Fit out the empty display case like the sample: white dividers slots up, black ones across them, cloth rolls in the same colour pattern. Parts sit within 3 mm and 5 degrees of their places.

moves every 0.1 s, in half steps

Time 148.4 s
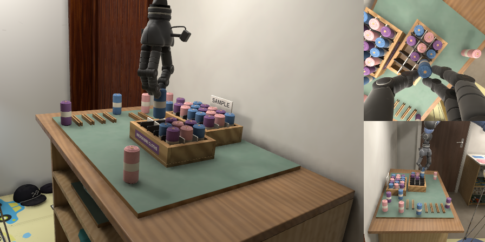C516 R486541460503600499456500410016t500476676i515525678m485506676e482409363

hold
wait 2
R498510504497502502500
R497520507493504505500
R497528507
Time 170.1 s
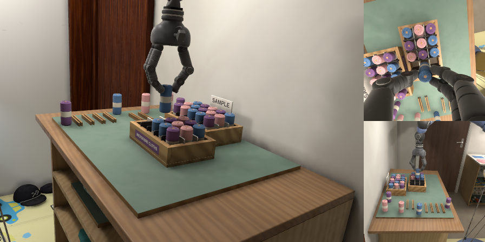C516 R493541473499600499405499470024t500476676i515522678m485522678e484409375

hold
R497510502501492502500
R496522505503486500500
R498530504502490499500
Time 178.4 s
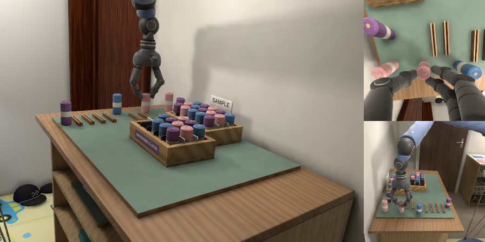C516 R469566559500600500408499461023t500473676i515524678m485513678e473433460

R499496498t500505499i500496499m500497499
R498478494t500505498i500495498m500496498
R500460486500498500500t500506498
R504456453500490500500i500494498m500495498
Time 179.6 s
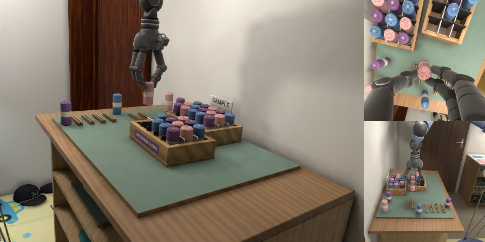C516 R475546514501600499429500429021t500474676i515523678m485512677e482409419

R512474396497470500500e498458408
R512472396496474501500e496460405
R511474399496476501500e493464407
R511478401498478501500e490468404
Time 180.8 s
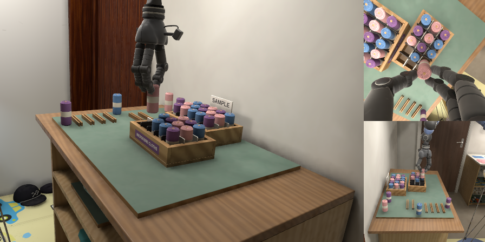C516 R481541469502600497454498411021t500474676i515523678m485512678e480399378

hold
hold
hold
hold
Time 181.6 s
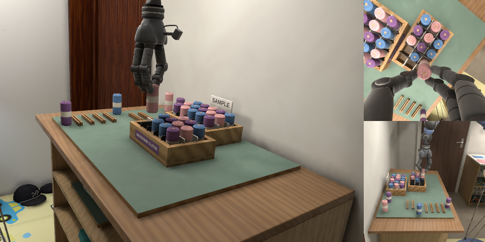C516 R481541469502600497454498411021t500474676i515523678m485512678e480399378

hold
hold
R498512501504496502500
R499526498505492504500
R499534498502494503500e509520491
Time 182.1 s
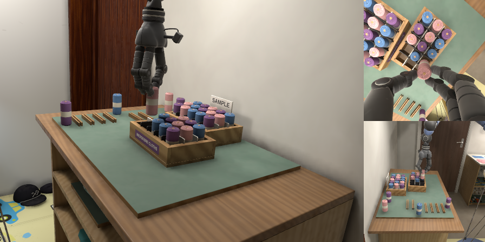C516 R481543469500600499457500410021t500474676i515523678m485512678e481402376

R498538501501498502500e508518501
R495544503
R497548502
R497548500
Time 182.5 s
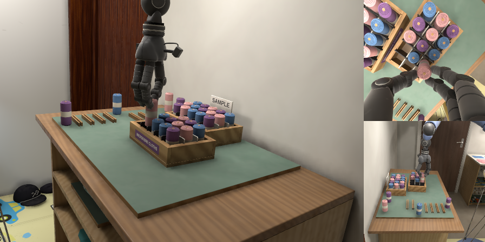C516 R481553469500600500458500409021t500474676i515523678m485512678e484408378

R497544500
R498536501
R498526501
R497518502e502506503
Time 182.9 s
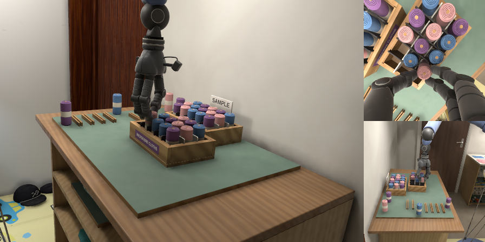C516 R481561469500600500458500409021t500474676i515523678m485512678e486414380

R496514501
R496510501
R498508501
R498506501
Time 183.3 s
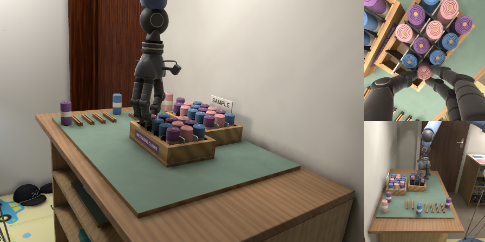C516 R481563469500600500458500409021t500474676i515523678m485512678e487415381

hold
Rt500508498i500492498m500494498
hold
Rt500509497i500491498m500493497
hold
Rt500507498i500493498m500495498
Rt500502500i500498500m500499500
Rt500499500i500501500m500501500
Rt500498500i500502500m500502500
Rt500497500i500503500m500504500
R498502501t500495500i500504500m500505500
Rt500489500i500511500m500520500
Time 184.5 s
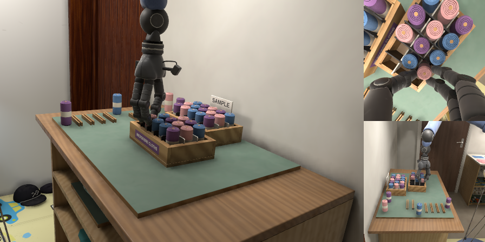C516 R481564469500600500458500409027t500472676i515526678m485515678e487415381

Rt500488500i500512500
Rt500489500i500511500m500513500
Rt500496500i500507500
Rt500504500i500498500
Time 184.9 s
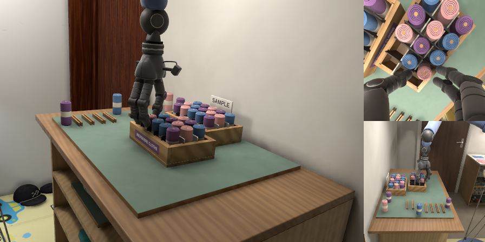C516 R481564469500600500458500409053t500459676i515538678m485532678e487415381

Rt500507500i500495500
hold
Ri500497500
hold
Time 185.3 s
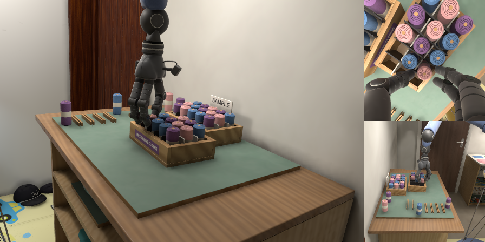C516 R481564469500600500458500409045t500466676i515533678m485532678e487415381

hold
hold
hold
R497480500
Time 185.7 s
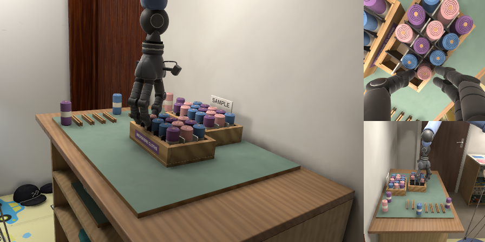C516 R481564469500600500458500409044t500466676i515533678m485532678e487415381

R498458504500504500500
R505442524500516500500
R512438548500530500500e488464521
R521456574499542498500
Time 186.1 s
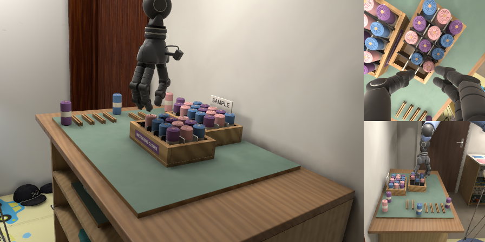C516 R483552474500600500447500415044t500466676i515533678m485532678e484408382

R524478593499550498500
R529496600498558501500
R530506601500564500500
R529510602500568497500e506534584
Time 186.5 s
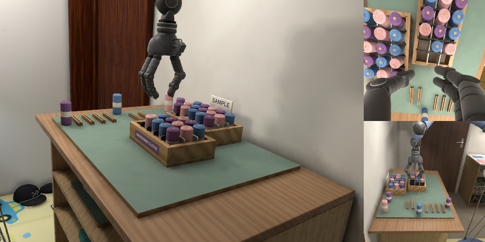C516 R489549496499600500416499446044t500466676i515533678m485532678e486413399

R527510601500570497500e503536586
R527508604500572497500e500538586
R527508604500570497500
R529510602500566497500
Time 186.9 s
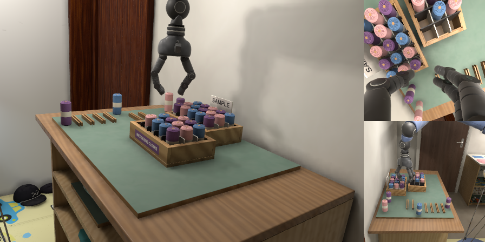C516 R496551518499600499400499498044t500466676i515533678m485532678e486422419

R530510601500560497500
R529512600500552497500
R526512595500542497500
R523514584500528497500
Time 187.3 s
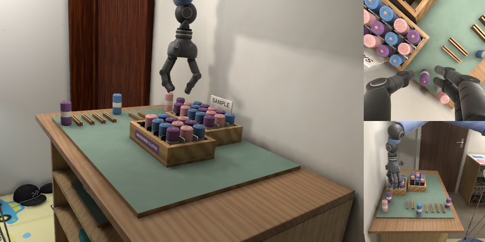C516 R503553540499600499408499538044t500466676i515533678m485532678e483432439

R517520569500514497500e472524579
R511524544500506497500
R504526519
R500518503
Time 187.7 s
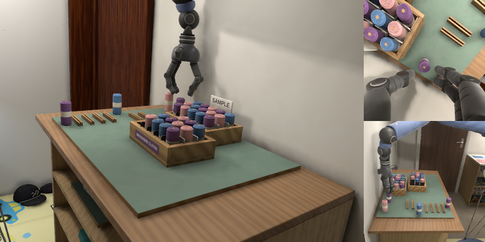C516 R506558551499600499411500545044t500466676i515533678m485532678e479437451

hold
hold
hold
hold
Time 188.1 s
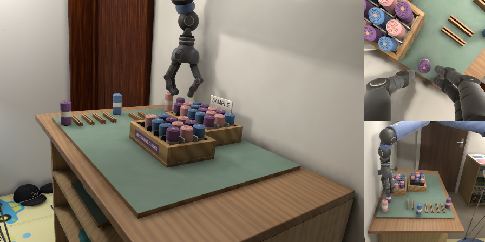C516 R506559551500600499410500545044t500466676i515533678m485532678e479438451

hold
hold
R499500498
hold
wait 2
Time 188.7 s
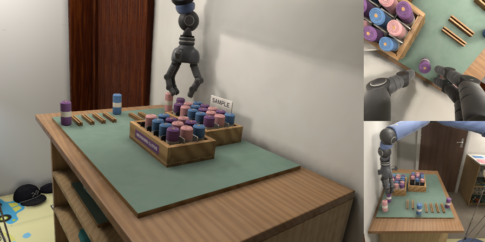C516 R506559550500600499410500545044t500466676i515533678m485532678e479437450

R499516498t500504500i500496500m500496500
R498528497502498499500
R496532498i500496500m500496500
R497526500500500500500t500504500i500496500m500496500
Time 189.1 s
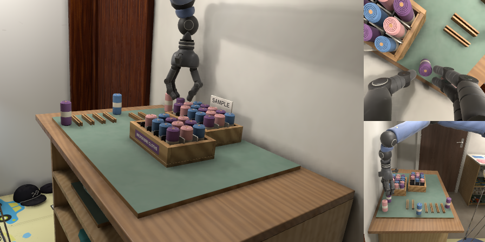C516 R506563550500600500410500544037t500470676i515529678m485529678e480440450

R497516500i500496500m500496500
R497506500t500504500i500496500m500496500
Rt500504500i500496500m500496500
Ri500496500m500496500
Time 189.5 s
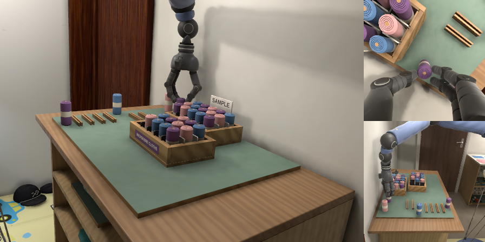C516 R506566550500600500410500544029t500473676i515526678m485524678e480442450

Rt500498500i500501500m500496500
Rm500496500
Rm500496500
Rm500496500
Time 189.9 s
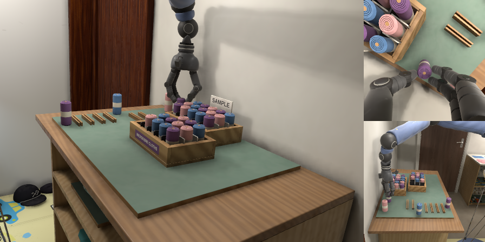C516 R506566550500600500410500544029t500472676i515526678m485520678e480442450

Rm500496500
Rm500496500
Rt500499500m500496500
Rm500496500
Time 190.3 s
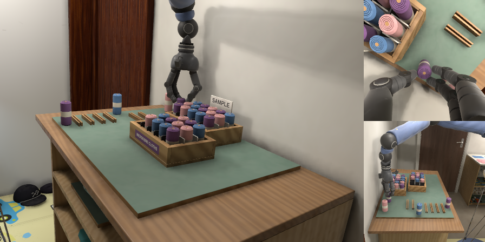C516 R506566550500600500410500544027t500471676i515526678m485515678e480442450

Rm500496500
Rm500496500
Rm500496500
Rm500496500
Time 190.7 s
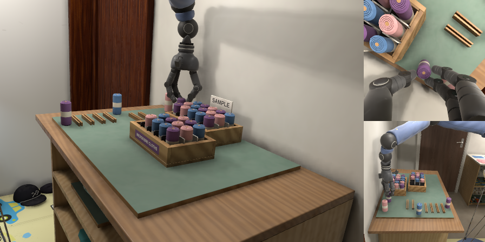C516 R506566550500600500410500544025t500471676i515526678m485511678e480442450

Rm500501500
R498498501t500504499i500497499m500499499
R498478501t500503500i500497500m500497500
R497454500t500504500i500496500
